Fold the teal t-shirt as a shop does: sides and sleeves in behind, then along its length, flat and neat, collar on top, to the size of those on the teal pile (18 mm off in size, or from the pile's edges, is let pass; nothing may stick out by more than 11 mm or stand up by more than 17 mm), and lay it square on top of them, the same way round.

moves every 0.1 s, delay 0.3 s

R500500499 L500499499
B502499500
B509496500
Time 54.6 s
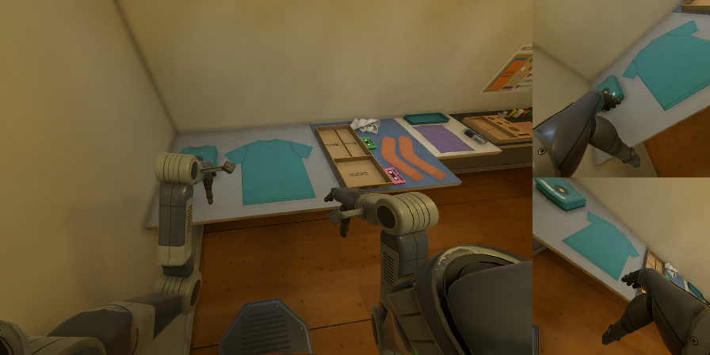C549 R551623320500600500486500599096t515488623i521606624m504606625r487607622l472604602e572634252 L452622346500600500514500401096t515512623i521394624m504394625r487393622l472396602e445630271

B518492500
B526488501
R501501503 B534485501
L501501502 B541482501
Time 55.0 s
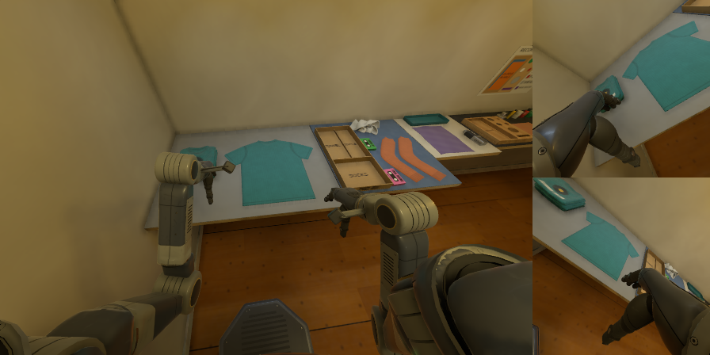C548 R551623321500600500486500599096t515488623i521606624m504606625r487607622l472604602e572634254 L452622347500600500514500401096t515512623i521394624m504394625r487393622l472396602e446630273

B547479500
B551477501
B554476501
B556475501
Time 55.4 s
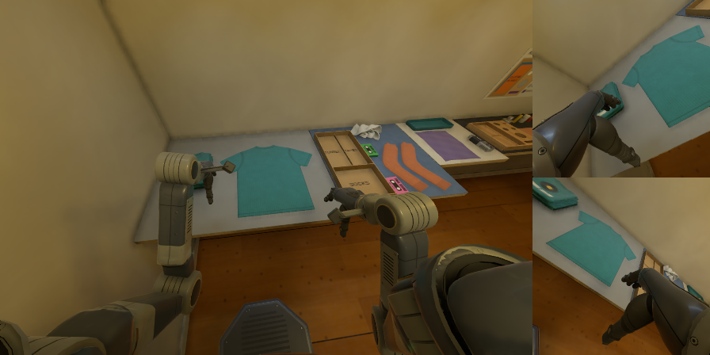C548 R551623320500600500486500599096t515488623i521606624m504606625r487607622l472604602e572634253 L452622347500600500514500401096t515512623i521394624m504394625r487393622l472396602e445630272

B557475501
B557475501
B554476501
B550477501
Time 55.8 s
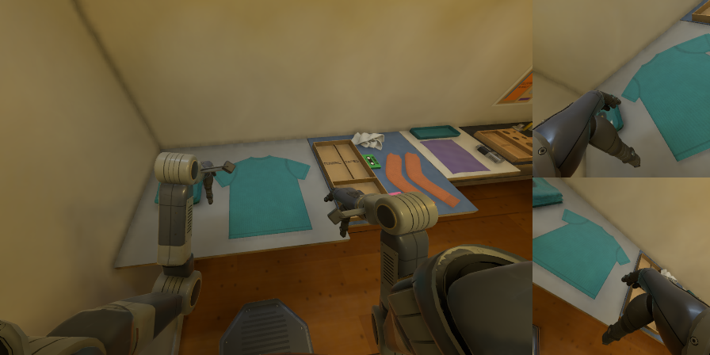C549 R551623320500600500486500599096t515488623i521606624m504606625r487607622l472604602e572634252 L452622346500600500514500401096t515512623i521394624m504394625r487393622l472396602e445630271

B546480501
B540482500
B533485500
B525489501
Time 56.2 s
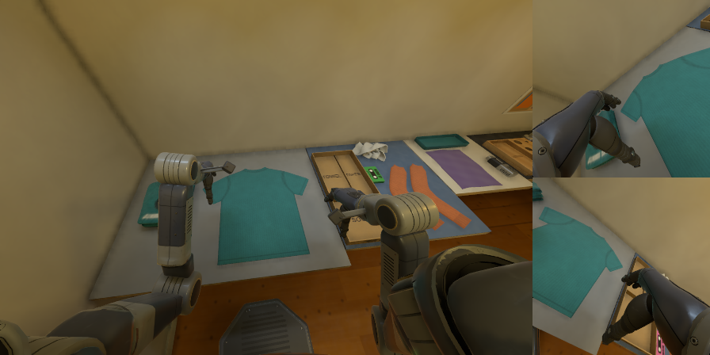C549 R551623319500600500486500599096t515488623i521606624m504606625r487607622l472604602e571634251 L452622346500600500514500401096t515512623i521394624m504394625r487393622l472396602e445630270

B517493501
L498499497 B508497500
hold
hold
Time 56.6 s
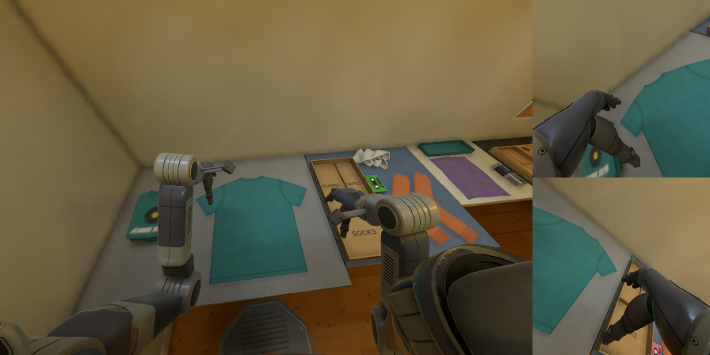C549 R551623319500600499486500599096t515488623i521606624m504606625r487607622l472604602e571634250 L452622345500600499514499401096t515512623i521394624m504394625r487393622l472396602e444630270

hold
hold
hold
hold
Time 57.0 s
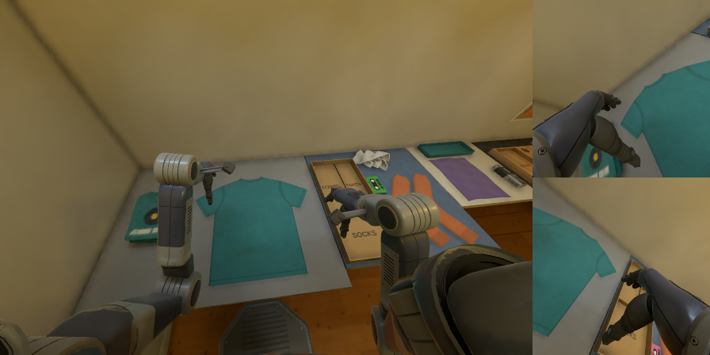C548 R551623320500600500486500599096t515488623i521606624m504606625r487607622l472604602e572634253 L452622346500600500514500401096t515512623i521394624m504394625r487393622l472396602e445630272

hold
hold
R490501495500496500500t500505501i500495501m500494500r500494500l500496502 L497500500500502500500t500495501i500505501m500506500r500506500l500504502
R481503492500493500500t500512501i500488501m500488500r500488500l500491505 L494501503500505500500t500489501i500512501m500512500r500512500l500509505
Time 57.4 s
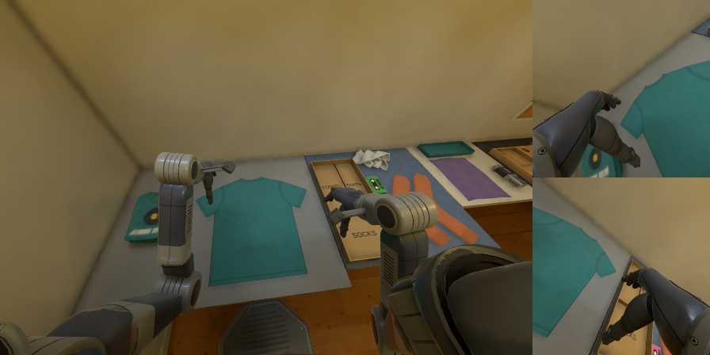C549 R551623320500600500486500599096t515488623i521606624m504606625r487607622l472604602e572634252 L452622346500600500514500401096t515512623i521394624m504394625r487393622l472396602e445630271

R476505490500491500500t500512501i500487501m500488500r500488500 L492501504500506500500t500488501i500513501m500512500r500512500
R474506489500490500500t500512500i500489500m500488500r500488500l501494503e469506490 L491501503500506500500t500487500i500511500m500512500r500512500l501506503
R474505490501490500500t500512500i500489500m500488500r500488500l501491503e482503490 L492502503501507500500t500488500i500511500m500512500r500512500l501509503
R475505490501490500500t500512500i500489500m500488500r500488500l501490502e520495492 L492503503501507500500t500488500i500511500m500512500r500512500l501510502
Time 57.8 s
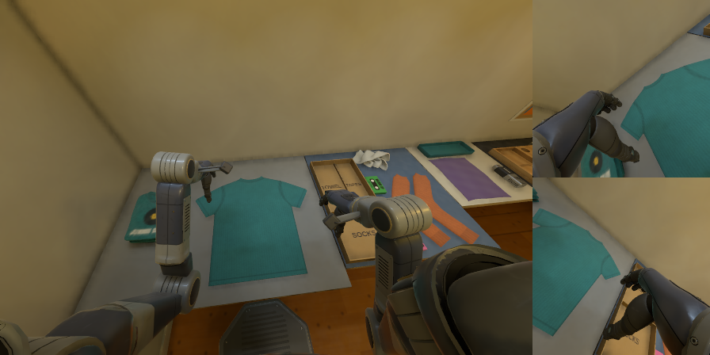C549 R544625317500600500477500597081t515499624i521594626m504596625r488596622l472597606e565635250 L450623347500600499508499400081t515502624i521406626m504405625r487404622l472403606e444629272

R474507488500489500500t500512500i500489500m500488500r500488500l500489501e544489495 L493505503500507500500t500488500i500511500m500512500r500512500l500511501
R472509487499488500500t500511500i500488500m500488500r500488500l500488500e544486500 L493505504500508500500t500489500i500512500m500512500r500512500l500512500
R470510487500487501500t500509500i500495500m500495500r500495500l500489500e538485506 L492507505500509500500t500491500i500505500m500505500r500505500l500511500
R468510487500486501500t500502500i500495500m500495500r500495500l500495500e533487514 L490508505500509500500t500498500i500505500m500505500r500505500l500505500
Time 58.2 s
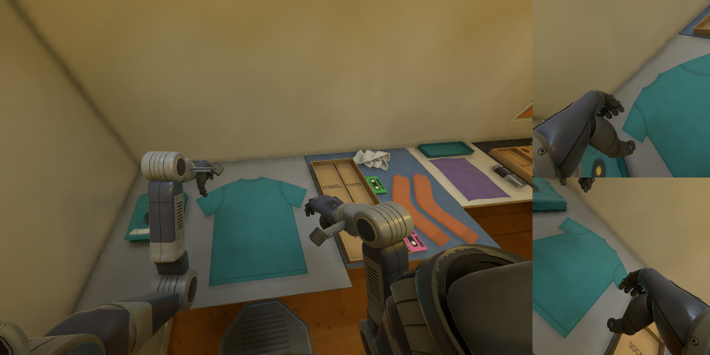C549 R533627313501600500462500593053t515513624i521580626m504581625r488581622l473585609e571634247 L447624350500600500497500400052t515487624i521420626m504419625r488419622l473415609e443629272

R466511487500486500500t500502500l500497500e525489520 L490509505500509500500t500498500l500503500
R466511488500486500500t500502500i500497500m500498500r500498500e511494518 L490510505500509500500t500498500i500503500m500502500
R466512488500485501500t500500499i500499500m500499500l500499500e499500513 L490512505501509500500t499500500i500501500m500501500l500501500
R466513487500485501500t500501500e492504510 L490513504501510499500t500499500
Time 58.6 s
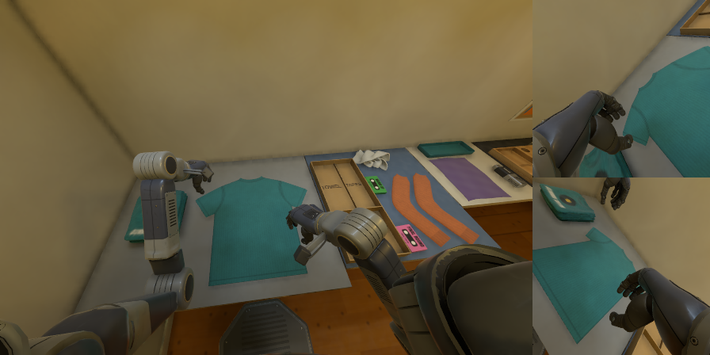C549 R519632308501600500444501583038t515520625i521572626m504573625r488573622l473575609e584629252 L443628352500600499483499401037t515480625i521428626m504428625r488427622l473425609e440629272

R467513487500485501500t500501500e489506510 L491513504500510500500t500499500
R467514488500485501500e486506509 L491513505500510500500
R467515489500485500500e483507506 L491514505500510500500
R467514489501485500500e481507504 L491515505501510500500
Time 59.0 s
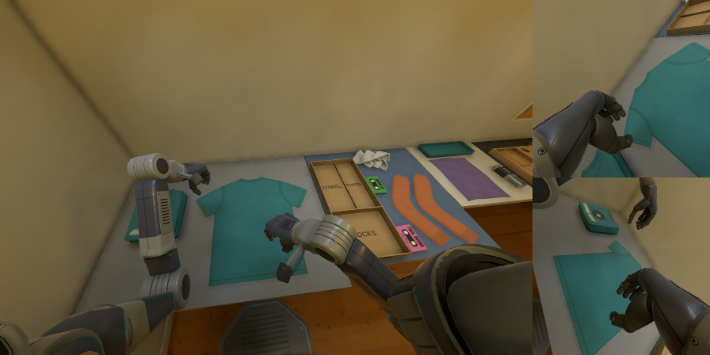C549 R504638303500600500427500568035t515521624i521571626m504572625r488572622l473574609e582630258 L438634355500600500469500405035t515479625i521429626m504428625r488428622l473426609e438629271

R467514488501485501500e480507501 L492516504501510500500
R468515489500485501500 L491516504500509500500
R469516490500485500500 L492515504500509500500
R470516490500486500500 L492515504500510500500
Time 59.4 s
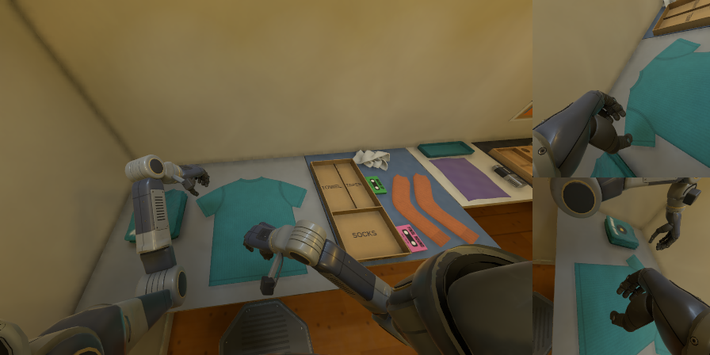C549 R490645298501600500413500549034t515522624i521571626m504572625r488572622l473574609e574633259 L435641357500600500454500411034t515478625i521429626m504429625r488428622l473426609e436629271

R471516491500486501500 L493516504500510500500
R473516492500486501500 L494517504501509500500
R474516491500487501500 L494518504501508500500
R475517491501487500500e461500474 L494520503500508500500
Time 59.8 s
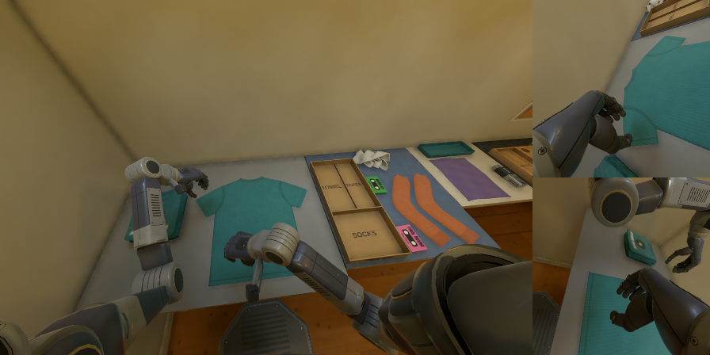C549 R476652294501600500404501528034t515522624i521571626m504572625r488572622l473574609e561636255 L431648359500600500442500419034t515478625i521429626m504429625r488428622l473426609e434627273

R476517493501488500500e464497479 L494521503500509500500
R478516494500488501500 L495521503500508500500
R480517494500489500500 L496520503500507501500
R482516495501490500500 L496520502500507501500
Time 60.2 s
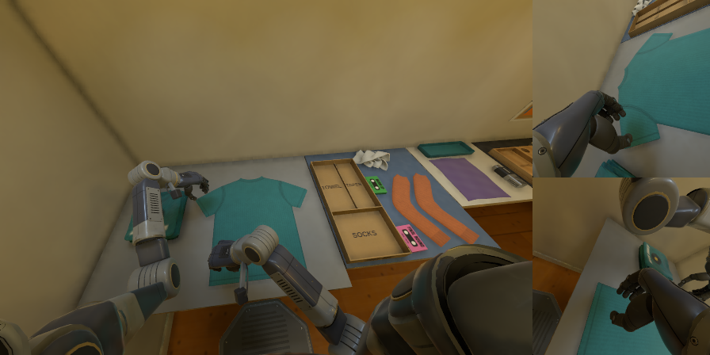C549 R465660291501600500400501509034t515522624i521571626m504572625r488572622l473574609e544637244 L428657362501600500431500427034t515478625i521429626m504429625r488428622l473426609e432626275

R483514495501490501500 L497518502501506500500
R485513495500491501500 L497517502501506500500
R490508496500494500500 L498512501
hold
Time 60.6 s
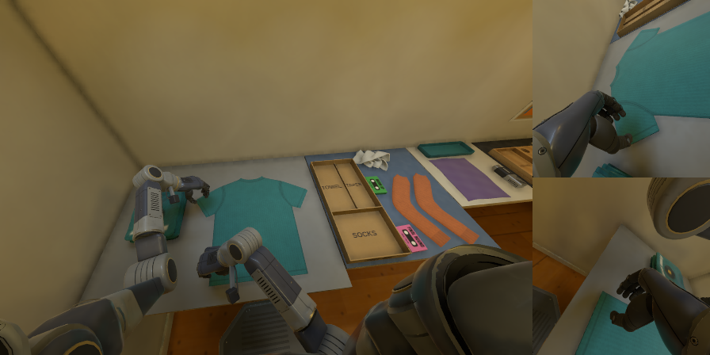C549 R456667288500600500400500492034t515522624i521571626m504572625r488572622l473574609e533634240 L426666363500600500424500435034t515478625i521429626m504429625r488428622l473426609e430624277

R501500499 L501499499500500500500
hold
hold
hold
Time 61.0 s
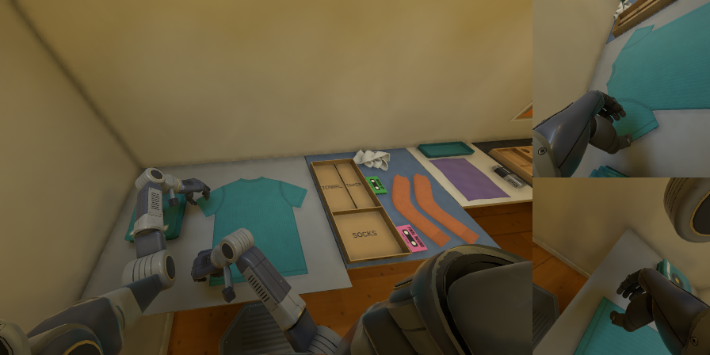C549 R453669288501600500401501487034t515522624i521571626m504572625r488572622l473574609e530634240 L426670363500600500422500438034t515478625i521429626m504429625r488428622l473426609e429623278

L501499499
R502500499 L502498499
hold
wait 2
R500506498 L500506500
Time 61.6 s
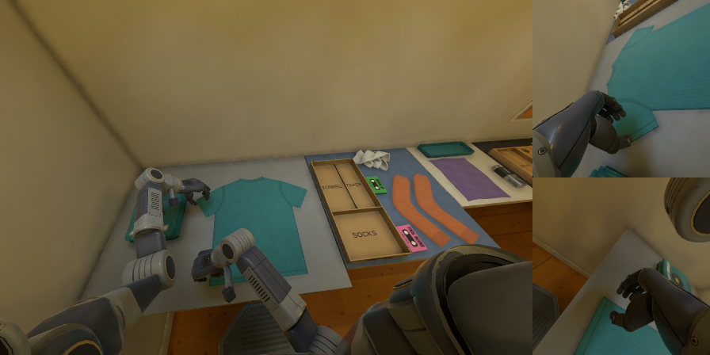C549 R453670288501600500401501487034t515522624i521571626m504572625r488572622l473574609e531634240 L426669363500600500422500438034t515478625i521429626m504429625r488428622l473426609e429623278

R499513498 L499513502
R499517498 L499516503
R500517498 L499516503
R500516498 L500516502
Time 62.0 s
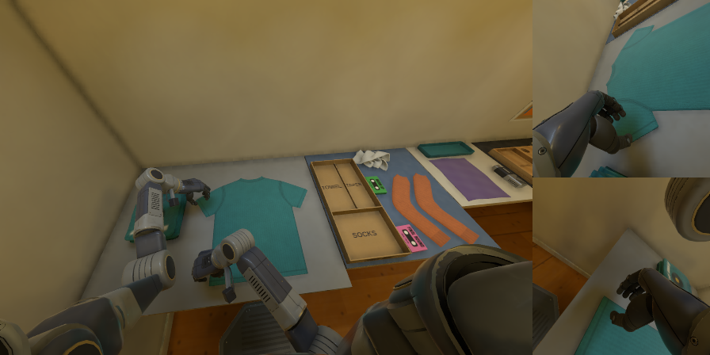C549 R453672287501600500401501487034t515522624i521571626m504572625r488572622l473574609e531634240 L426671364500600500422500438034t515478625i521429626m504429625r488428622l473426609e429623279

R500514498 L501514500
R501512499e504502503 L501512499
R501510499e504502504 L501510499
R501508499e502500502 L501507500
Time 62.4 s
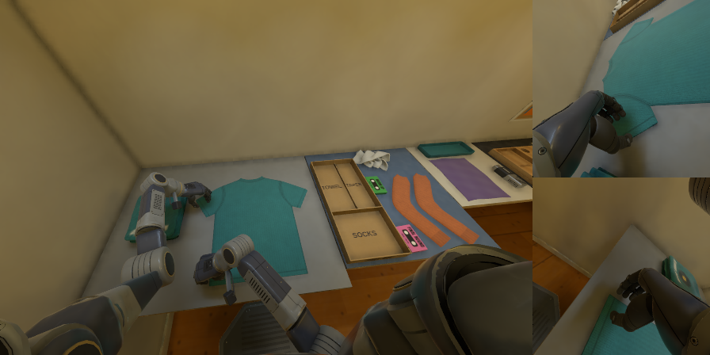C549 R453679287501600500401501487034t515522624i521571626m504572625r488572622l473574609e533634240 L425679365501600500422500438034t515478625i521429626m504429625r488428622l473426609e429622280

R501505500 L501505499
R501502500
L501501499
R501500499
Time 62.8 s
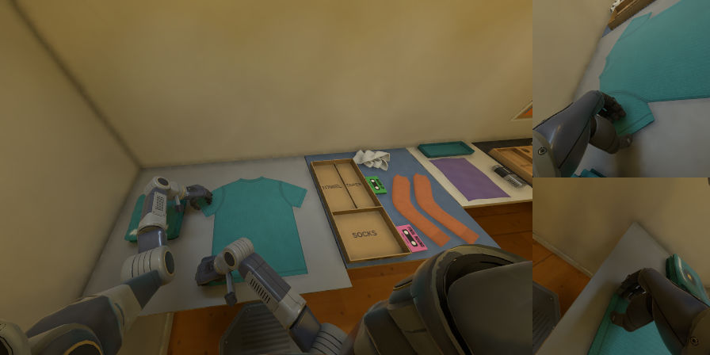C549 R453684287501600500401501487034t515522624i521571626m504572625r488572622l473574609e534635241 L425683365500600500422500438034t515478625i521429626m504429625r488428622l473426609e429622281

hold
hold
R501501499 L500502498
R501502499 Li500499500
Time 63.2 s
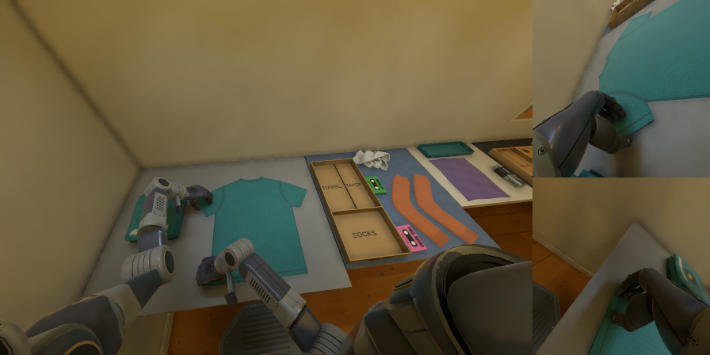C549 R452684287500600500401500487034t515522624i521571626m504572625r488572622l473574609e534635241 L425684366501600500422501438034t515478625i521429626m504429625r488428622l473426609e428621281

Lm500499500
L501502499
hold
Li500499500
Rt500503500i500495500m500496500r500495500l500496500 L501502499500499500500t500495500i500503500m500503501r500504500l500504500
R502501500500500499500t500504500i500494500m500495500l500495500 L501502499502499498500i500504500m500504500r500505500l500505500
R503501500500500498500i500494500m500495500r500495500l500495500 L501502499503500496500t500495500i500504500m500505500r500505500l500505500
R502501500t500504500i500494500m500495500r500495500l500495500 L502502500502500497500t500495500i500505500m500505500r500505500l500505500
R503501500t500504500i500494500m500495500r500495500l500495500 L503503501t500494500i500505500m500505500r500505500l500505500
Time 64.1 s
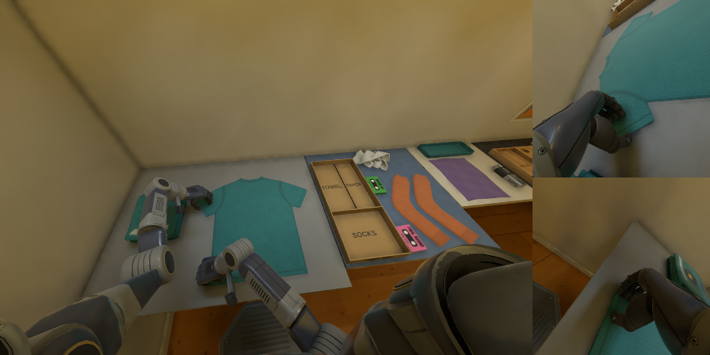C549 R453684287502600500401502487029t515524624i521567626m504568625r488568622l473571609e533635241 L425684366502600502422503437029t515475625i521431625m504431625r488431622l473429609e428622281

R504502500t500504500i500493499m500495500r500495500l500495500 L504503501i500505500m500505500r500505500l500505500
R505502500t500504500i500493499m500495500r500494500l500495500 L505503501t499492499i500505500m500505500r500505500l500505500
R505501500t500505500i500493500m500495500r500495500l500495500 L505503501t499491499i500505500m500505500r500505500l500505500
R504501500t500504500m500495500r500494500l500495500 L505503501i500505500m500505500r500505500l500505500
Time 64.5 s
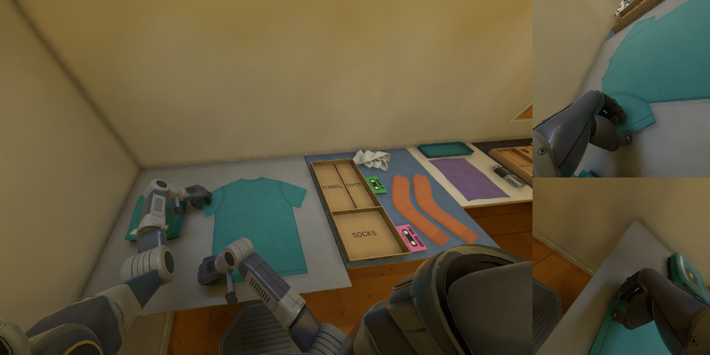C548 R454684288502600500401502487019t515528624i521561626m504562625r488562622l472565609e534635242 L426683367504600504423506437022t516474625i521437625m504437625r488437622l472435609e429622281

R504501500t500504500i500494500m500494500r500494500l500495500 L504503500t500493499i500505500m500505500r500505500l500505500
R504501500t500504500i500493499m500494500r500494500l500495500 L504503500t500493499i500505500m500505500r500505500l500505500
R504501500t500504500i500493498m500494499r500494500l500495500 L504503500t500493499i500505500m500505500r500505500l500505500
Rt500504500i500494498m500494499r500494500l500495500 L504503500t500493500i500506500m500505500r500506500l500505500
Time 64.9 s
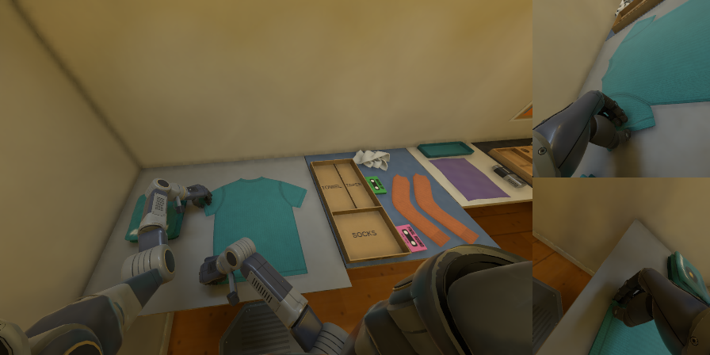C548 R455684288502600500401502487007t515533624i521554626m504556626r488555622l472558609e535635242 L427683367504600504423506437011t515469625i521443626m504443625r488444622l472442609e429621282

Rt500505500m500494500l500495500 Lt500493499i500506499m500506499r500506500l501505500
R502502500t500506500l501495500 Lt501492499i500506498m500506499l501505500
R502502500t501509497i499495498m500497498 Lt501490499
Rt503522492i498488496m501493496 Lt501492499m500503500
